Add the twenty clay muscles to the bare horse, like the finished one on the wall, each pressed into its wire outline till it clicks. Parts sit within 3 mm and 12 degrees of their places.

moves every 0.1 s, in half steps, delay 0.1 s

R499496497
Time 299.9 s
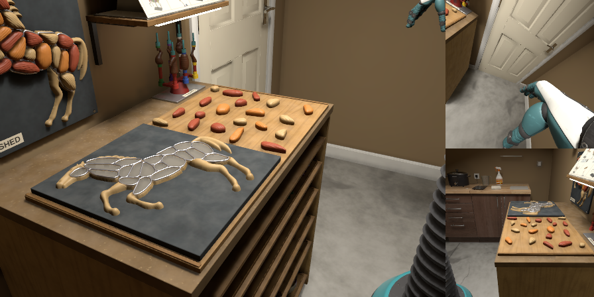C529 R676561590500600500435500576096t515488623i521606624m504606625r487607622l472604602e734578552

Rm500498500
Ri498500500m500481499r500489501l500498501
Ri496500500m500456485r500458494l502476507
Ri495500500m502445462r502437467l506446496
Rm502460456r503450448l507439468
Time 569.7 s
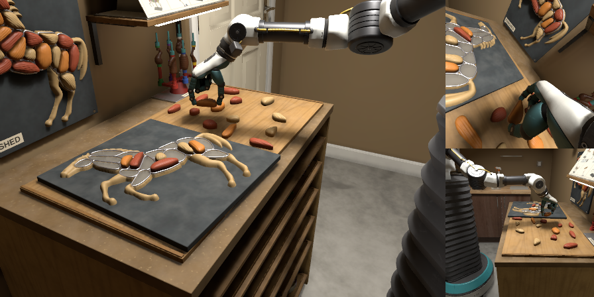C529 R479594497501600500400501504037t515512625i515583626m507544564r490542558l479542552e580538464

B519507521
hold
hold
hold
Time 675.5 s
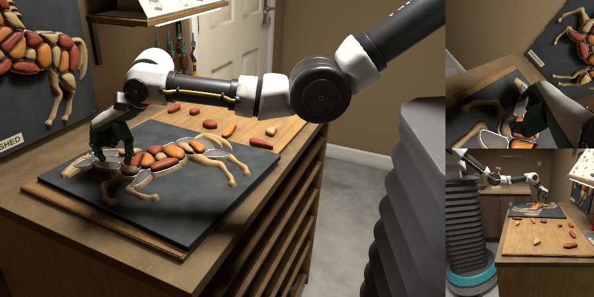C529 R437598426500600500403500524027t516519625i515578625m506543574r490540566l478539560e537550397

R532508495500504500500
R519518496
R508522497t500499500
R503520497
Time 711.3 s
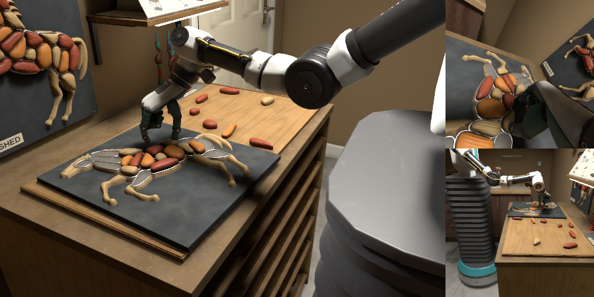C529 R457599453494600498408494461033t515513624i516579625m507544574r490540566l479539559e538549412

R498500493
R493482491t500503500
R481480484t501503500
R472492478
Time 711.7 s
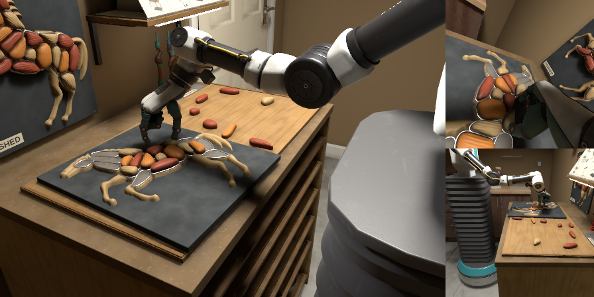C529 R457599453495600498408495461033t514513624i516579625m507544574r490540566l479539559e538549412

R478512479t501500500
R490526487
R500530494499500502500
R506526496
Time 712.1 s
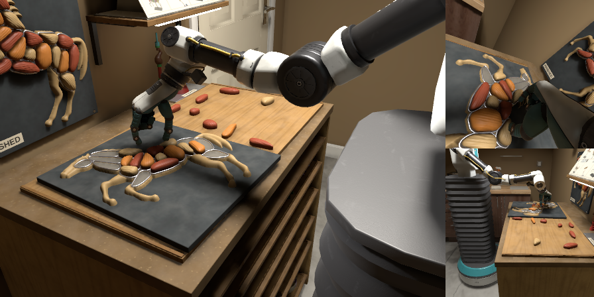C529 R452598450494600498408494461034t515513624i516579625m507544574r490540566l479539559e534547410

R508508497t500503501
R513492501t501503501
R522492511
R530498516
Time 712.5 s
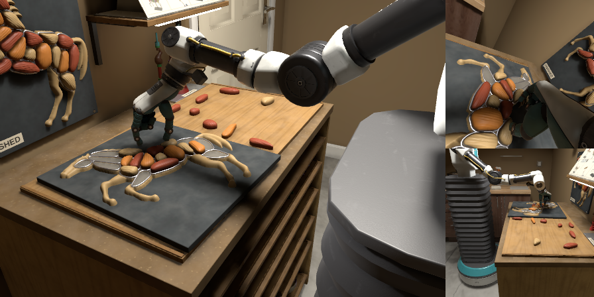C529 R453598450495600498408494461031t514515624i516579625m507544574r490540566l479539559e535547410

R525514512t500499500
R515526501t500498500
R504510495
R495492490t499493501
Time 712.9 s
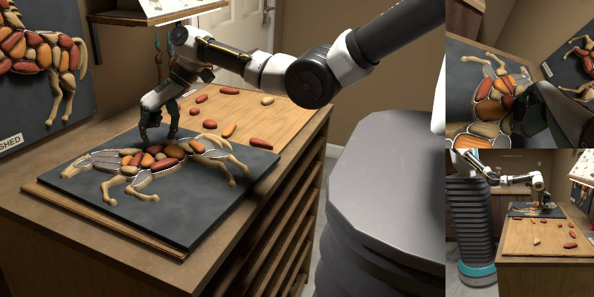C529 R457598453493600498408493461026t516520624i516579625m507544574r490540566l479539559e538549412

R482490485t500491501
R473496481
R479514483t500499500
R492524488t500502500
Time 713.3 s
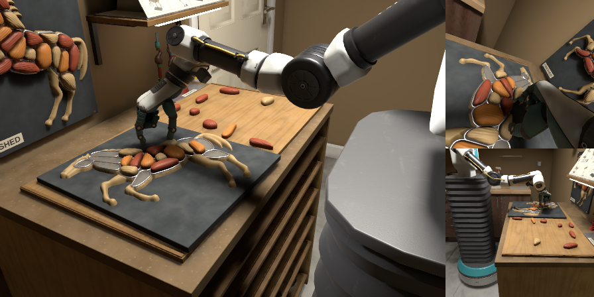C529 R454598451494600497408493461034t515512625i516579625m507544574r490540566l479539559e536548411

R506510496t500507500
R511492498t500509500
R514490503t502509500
R510496506
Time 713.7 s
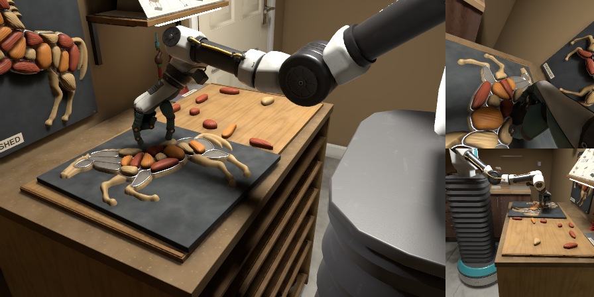C529 R454598450495600498408494461034t513512624i516579625m507544574r490540566l479539559e535547410

R507516503t501500500
R505530498t500498500
R505532493t499497500
R505532493t499497500
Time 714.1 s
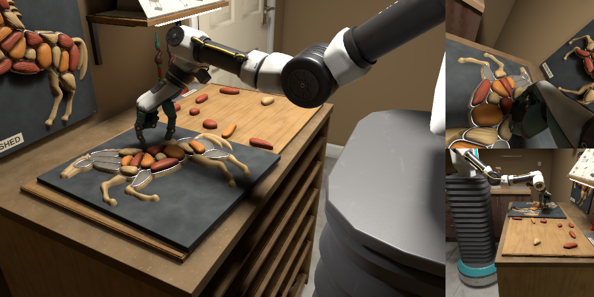C529 R455598452493600498408493461029t516517624i516579625m507544574r490540566l479539559e536548411

R504532495t499496501
R503528497t500495501
R503516497t500494502
R504504495
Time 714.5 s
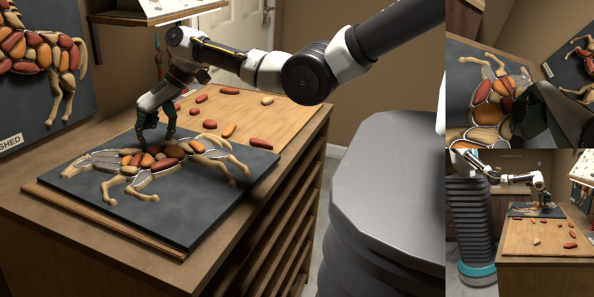C529 R455598452494600499408494461029t515518623i516579625m507544574r490540566l479539559e536547411

R504492495t499493502
R506486496t499493501
R515484499501502498500t500493500
R526488504502506494500t500500499
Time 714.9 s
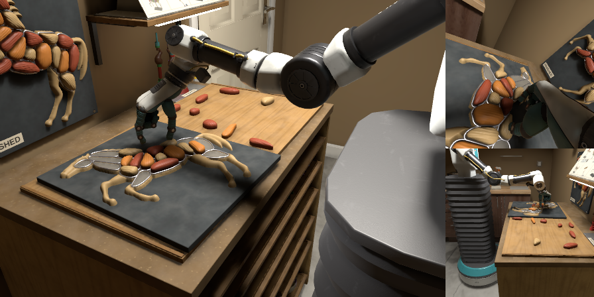C529 R455598452495600497408494461034t514512625i516579625m507544574r490540566l479539559e537548411

R532496506504508491500t501503499
R529504507503508493500
R519516505502506494500
R510526502t500501500
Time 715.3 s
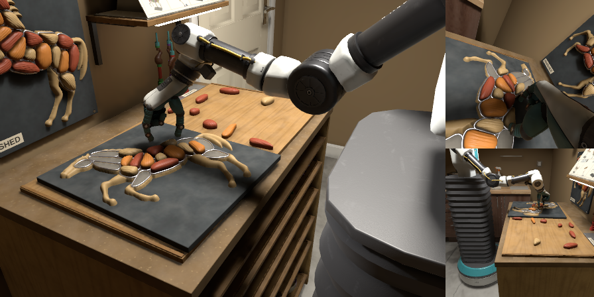C529 R460597453499600499406499465033t515513624i516579625m507544574r490540566l479539559e540551411

R504526500
R501520496
hold
hold
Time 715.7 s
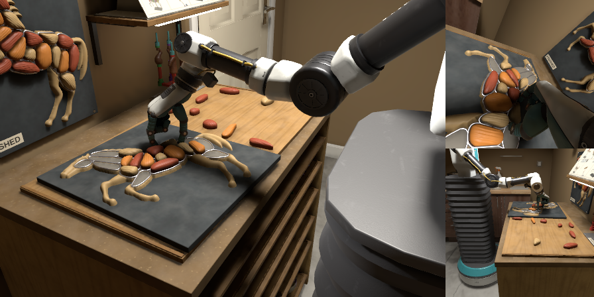C529 R461602454500600500406500466032t515514624i516579625m507544574r490540566l479539559e541552410

hold
Rt500505500i499495500
hold
Ri500495500
Rt500504500i500501500
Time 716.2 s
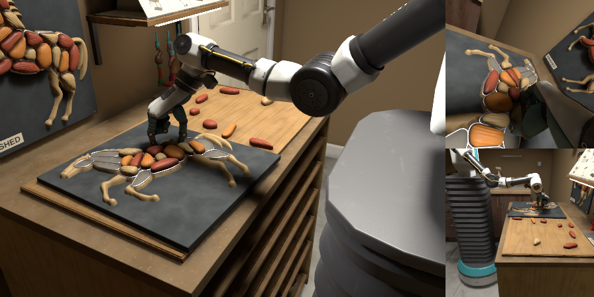C529 R461603454500600500406500466028t515517624i515576625m507544574r490540566l479539559e541552410

Rt501503500i501496500
Rt501507499i501492499m500500497r500500498l500500498
Rt501508499i501490499r500500497l501500497
R501494498t501509498i501489498m500500497
R501490498t501509499m500500497r500500497l501501497
R501484498m500500497r500500497
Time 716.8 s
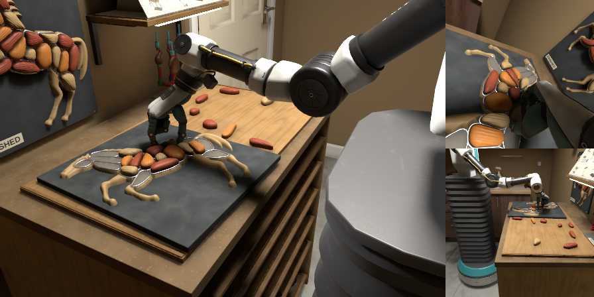C529 R461603454500600500406500466026t515519624i515574625m507544571r490540563l479539557e541552410

R503476499m500500497l500500498
R503464497t500507499i501494499m500500497r500500497l500500498
R501456496t500506499i500497500m500500497r500501498
R500464496t499496501i499506502m500500506r500500504l500499503
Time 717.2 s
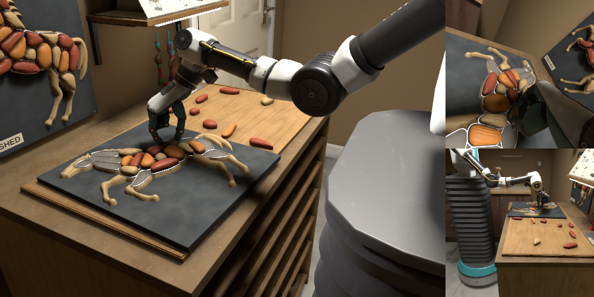C529 R462599454500600500406500466014t516526624i516566624m507544567r490540560l479540554e541552411

R501480498m500500506
Rm500500503
Rm500500502r500500502l500500502
Rt500499500m499500502r500500502
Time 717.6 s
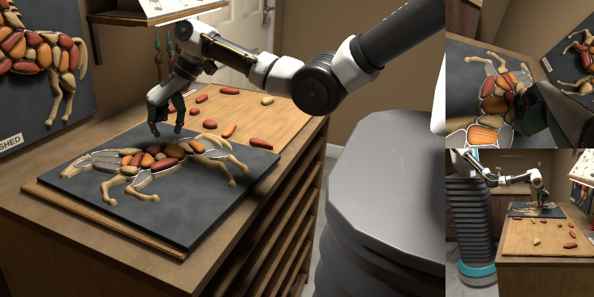C529 R462595454500600500406500466020t515523624i515572626m507544572r491540563l479539557e541552411

R503496499500502500500t500493500i500507500l500500502
R505492504500508500500t500491500i500508500m500500502r499500502
R509490510502516501500
R515490521502528501500
R521492529500540500500
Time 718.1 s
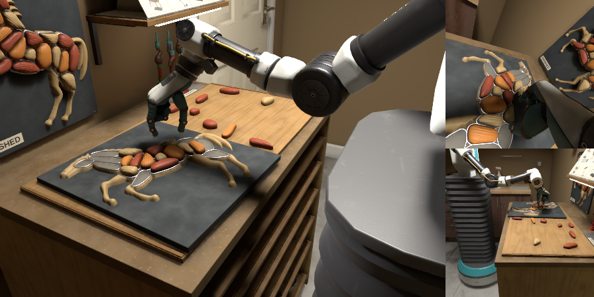C529 R462594455500600500404500471032t515514625i515579626m506543574r490540566l478539559e542553411

R525492540500552500500
R529490546500560500500
R532490551500566500500
R532490551500566500500
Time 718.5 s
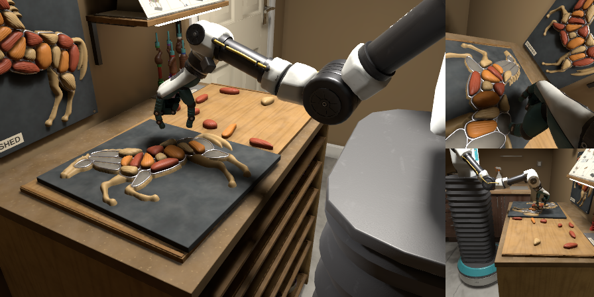C529 R467593462500600500400500501033t515513624i515580626m506543574r490540566l478539559e548557411

R532492551503566499500
R532494551503566499500
R532496551500566500500
R532498551500566500500
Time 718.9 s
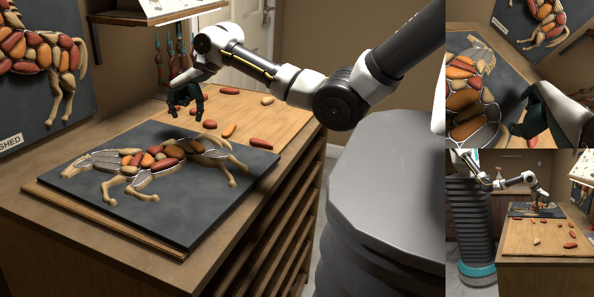C529 R473592473500600500410500543033t515513624i515580626m506543574r490540566l478539559e552559410

R534502550500566500500
R533504549501566498500
R533512549501566498500
R530518550503564499500
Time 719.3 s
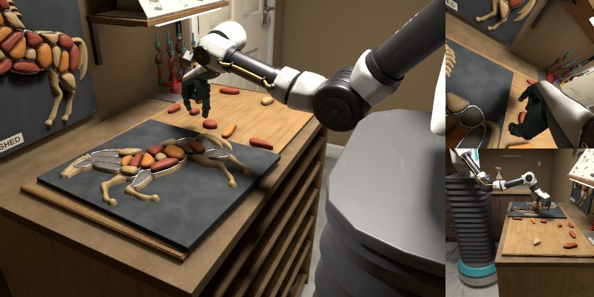C529 R479593483500600499436500577033t515513624i515580626m506543574r490540566l478539559e551559410

R528524545502558501500
R523524539502550501500
R521522529500542500500
R517518522500532500500
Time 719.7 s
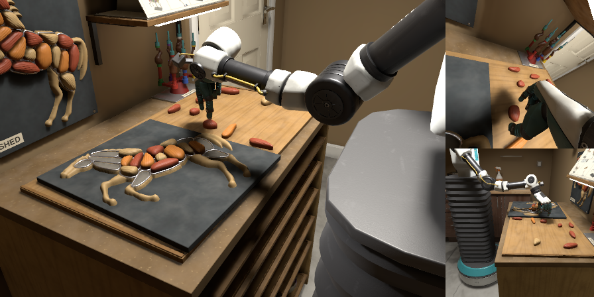C529 R484598492500600500470500595033t515513624i515580626m506543574r490540566l478539559e548556411

R510514513500520500500
R506510507502510501500
hold
R501498498501502498500
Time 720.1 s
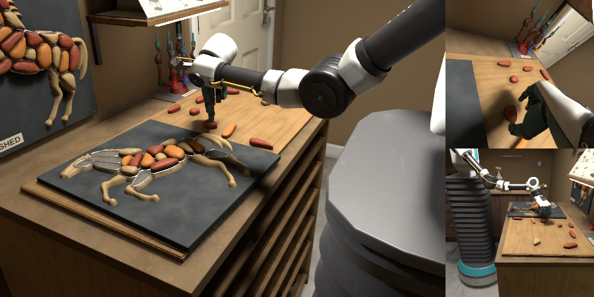C529 R486602496500600500486500599033t515513624i515580626m506543574r490540566l478539559e545554413

hold
R501496496500500500500
hold
hold
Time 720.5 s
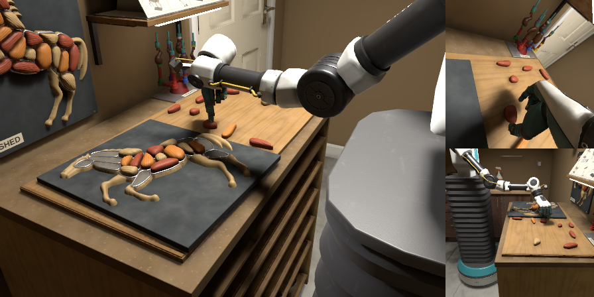C529 R486602496500600500486500599033t515513624i515580626m506543574r490540566l478539559e545553413

R499504497
R499514497
R499524497
R501524498
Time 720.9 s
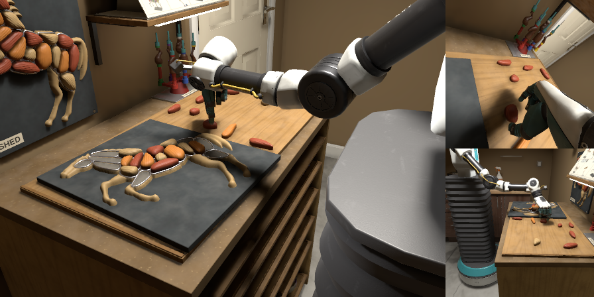C529 R486604496500600500486500599033t515513624i515580626m506543574r490540566l478539559e545554412

R501520496
R501512496
hold
R501500498
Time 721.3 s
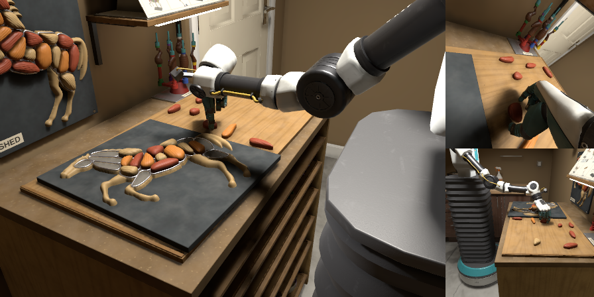C529 R486608496500600500486500599033t515513624i515580626m506543574r490540566l478539559e545553412

hold
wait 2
Rt500506500i500495500
hold
Rt500506500i500494500
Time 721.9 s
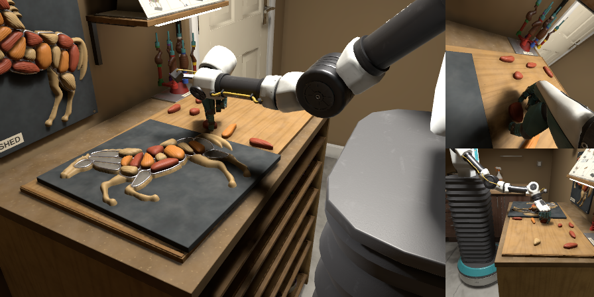C529 R486609496500600500486500599029t515516625i515577626m506543574r490540566l478539559e544553412

Rt500504500i500494500
Rt500504500i500495500
Rt500501500i500498500
Rt500504499i500495499m500500499r500501499
Rt501508498i501490498m500500497r500500497l501501498
Rt501512498i501487497
Rm500500497r500500497l501501497
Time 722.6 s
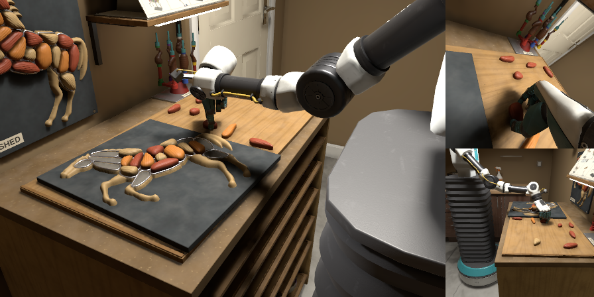C529 R486609496500600500486500599022t515520624i515571626m507543573r490540565l478539559e544553412

R501488496t501513498i502488497m500500497r500500497
R501478496m500500497r500500497l500500498
R501466496m500500497r500500497l500500498
R501458498
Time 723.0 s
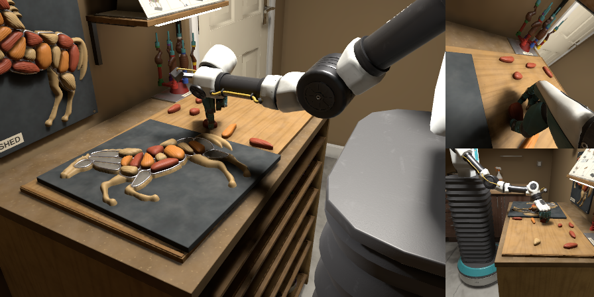C529 R486607496500600500486500599021t515520624i515570625m507543569r490540562l479540556e545554412

R501458498t501512498m500500497r500501497l500501498
R501468498
R500480496m500500497r500501498l500501498
R501488496
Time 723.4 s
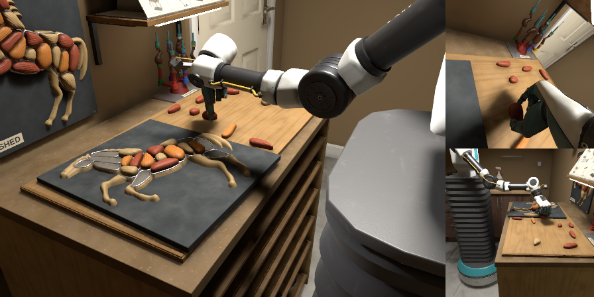C529 R486601496500600500486500599022t515520624i516570625m507543566r490541558l478541553e545554413

Rt501513498m500501498r500501498l500501498
R501496498
hold
Rm500501499r500502499
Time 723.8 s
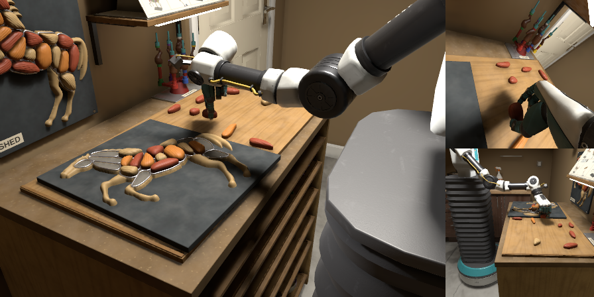C529 R486600496500600500486500599022t515520624i516570625m507544563r490542556l478542551e545554413

R500492496
R497484490500494500500
R496472483500486500500
R490466470500470500500
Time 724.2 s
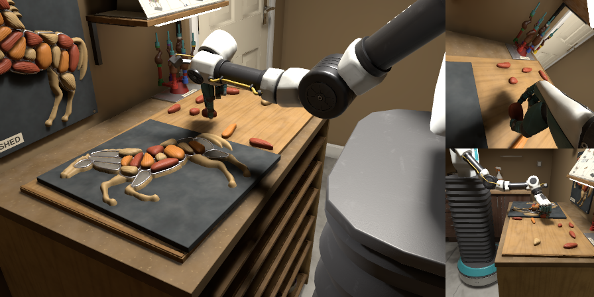C529 R486599495500600500484500599022t515521625i516571625m507545563r490543555l478542551e545554412

R484466457500456500500
R479474445500442500500
R474482439500438500500
R473488438500434500500
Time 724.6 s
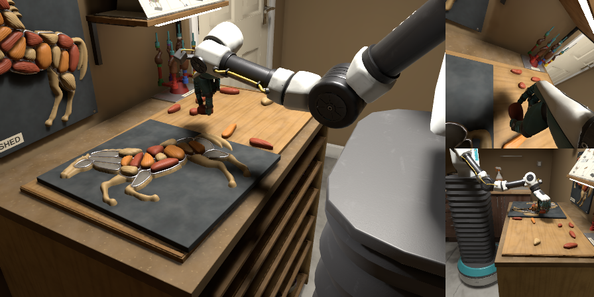C529 R482594487500600500456500590022t515521625i516571625m507545563r490543555l478542551e550558410

R473492438500434500500
R474494439500434500500
R474498439499436502500
R476500439499436502500
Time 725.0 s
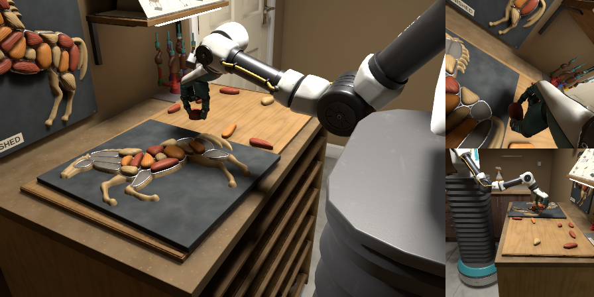C529 R477593476501600500422500563022t515521625i516571625m507545563r490543555l478542551e553561408

R477502442500440500500
R479500449500446500500
R481500454500452500500
R486502465500462500500
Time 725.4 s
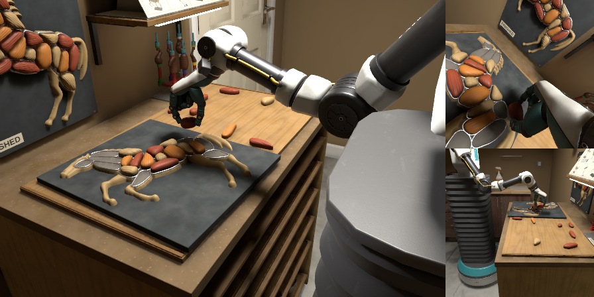C529 R473594466500600501404500529022t515521625i516571625m507545563r490543555l478542551e554561408

R489504472500472500500t502512498
R495506481498482499500
R496506488497490501500
R498506493
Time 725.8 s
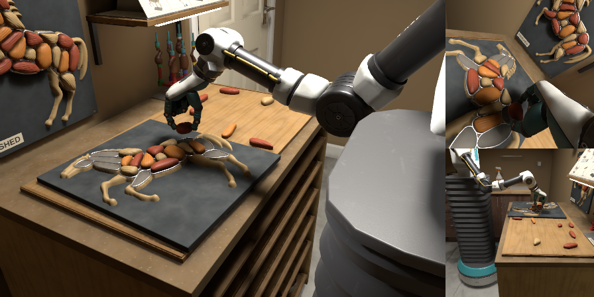C529 R471595461500600500401500512022t515520625i516570625m507545563r490543555l478542551e553561408

hold
R501500496
hold
hold
hold
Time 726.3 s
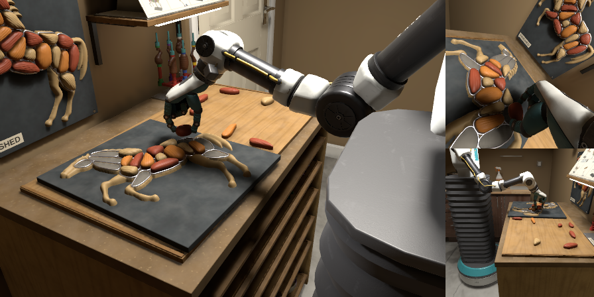C529 R471596461500600500401500511022t516520625i516570625m507545563r490543555l478542551e553561408

R501506498503498499500
R503516499
R503524499
R503524497
R501520496
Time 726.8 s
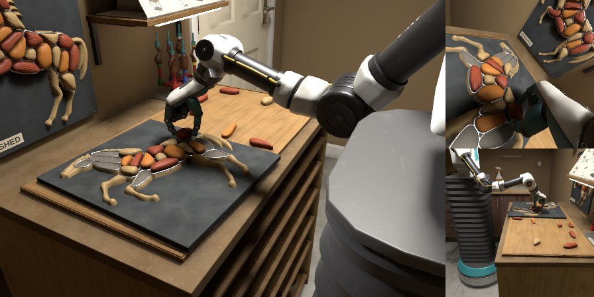C529 R471599461500600500401500510022t516520625i516570625m507545563r490543555l478542551e553561407

R501512496
R501504498
hold
hold
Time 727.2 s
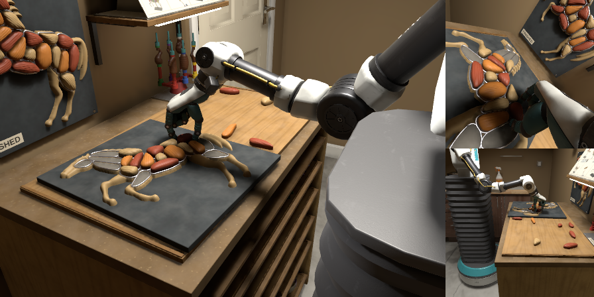C529 R471603461500600500401500510022t515520625i516570625m507545563r490543555l478542551e553562407

Rt501510498i500492498
Rt500503500i500497500
Rt500499500i500501500
Rt500496500i501503500
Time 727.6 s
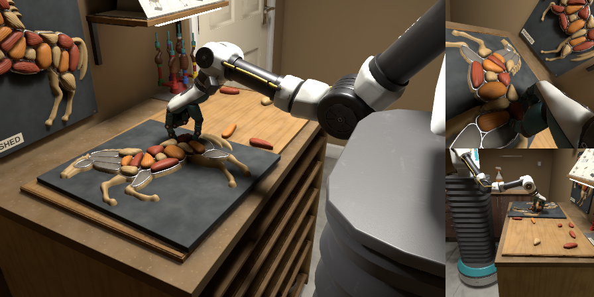C529 R471603461500600500401500510023t515520625i515572625m507545563r490543555l478542551e553562407

Rt500495500i500504500
Ri500503500
Rt500499500i500502500m500499504r500499502l500499501
Ri500501500m500499506r500498506l501497503
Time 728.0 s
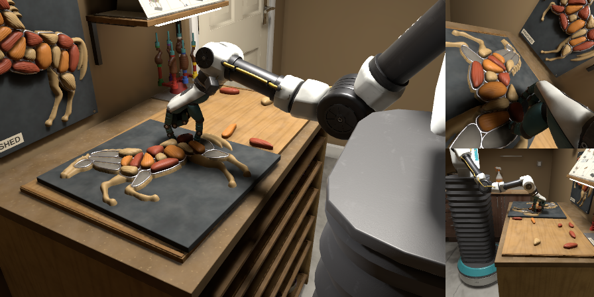C529 R471603461500600500401500510030t515515625i515576625m507545563r490543555l478542551e553562407

R501494498i500501500m500500506r500498504l501498506
R501482498m500500506r500497504l501499504
R499468497m500499505r500498504l500500502
R499462497m500499504l500500502
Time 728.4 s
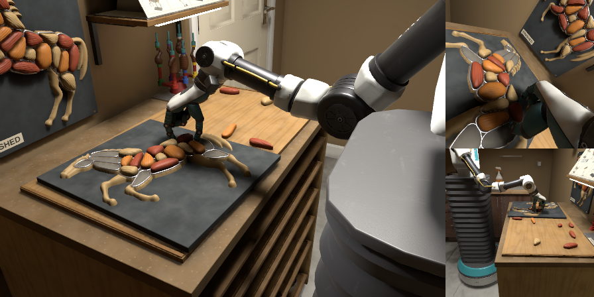C529 R471602461500600500401500510029t515516625i515576625m507544571r490540561l478540556e553562407

R501470498
R501482496t500501500m500500501r500500502
R501490496l500500502
Rr500501501
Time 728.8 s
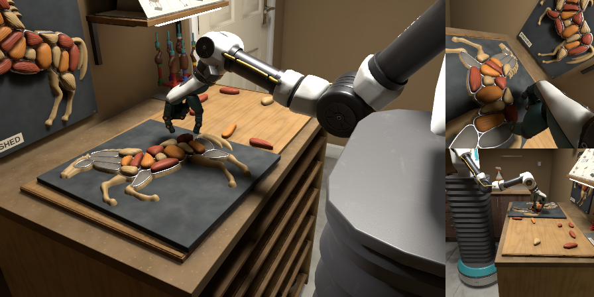C529 R471597461500600501401500511029t515516625i515577625m507543574r490539565l478540558e553561408

Rr500501501
Rl501500501
R494498498
R481496499
R470496501
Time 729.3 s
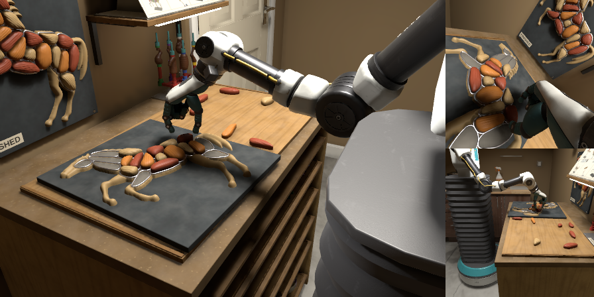C529 R470597461500600500401500510028t515517625i515577625m507543574r490540566l479539560e553561408

R465496502
R472498500
R484500498
R496506499
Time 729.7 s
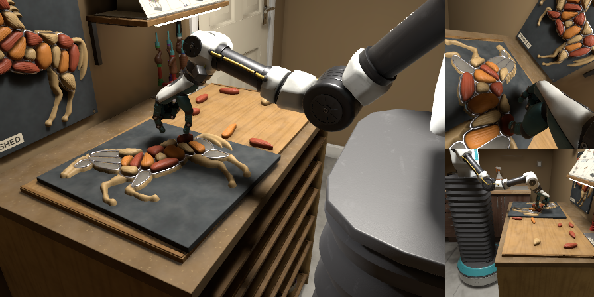C529 R464597461500600500401500510028t515517625i515577625m507543574r490540566l479540560e547558407

R501514498
R501520496
R501528496
R503532497498500499500
